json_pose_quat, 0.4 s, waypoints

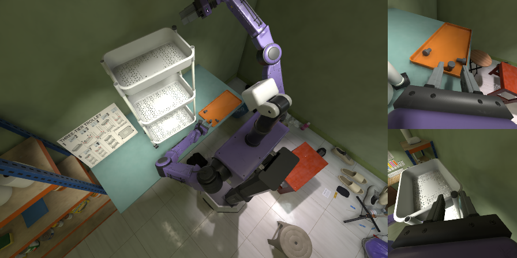R 632 -141 766, 47 78 -40, 86 -51 0, 38. L 406 -120 62, 14 -90 -41, -99 -16 0, 42. Base. Camera 10 379 1259, 33 -29 -90, -70 -72 -2
{"right": {"position": [0.632, -0.141, 0.766], "rotation": [0.270, -0.729, -0.412, -0.475], "gripper": 0.038}, "left": {"position": [0.406, -0.120, 0.062], "rotation": [0.351, 0.639, -0.546, 0.413], "gripper": 0.042}, "base": [0.000, 0.000, 0.000]}

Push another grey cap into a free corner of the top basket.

{"right": {"position": [0.632, -0.142, 0.766]}, "left": {"position": [0.414, -0.162, 0.043], "rotation": [0.350, 0.640, -0.546, 0.413]}}
